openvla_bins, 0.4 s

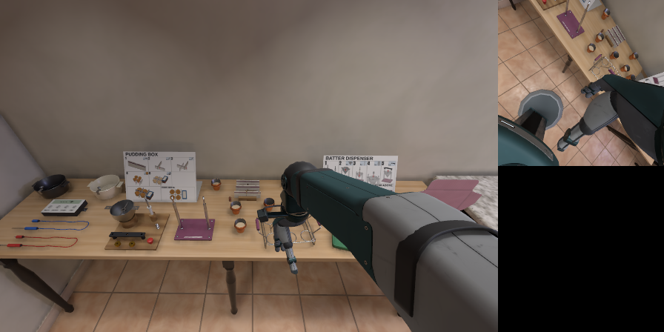R 94 232 545, 10 99 4, -14 -3 99, 96, tips 15 -12 123, 21 106 124, 4 106 125. Base. Head -10 37. Camera 947, 0 -80 -60

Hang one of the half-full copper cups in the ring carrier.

123 128 140 128 127 127 225 128 138 129 128 118 129 128 118 128 128 128 128 128 128
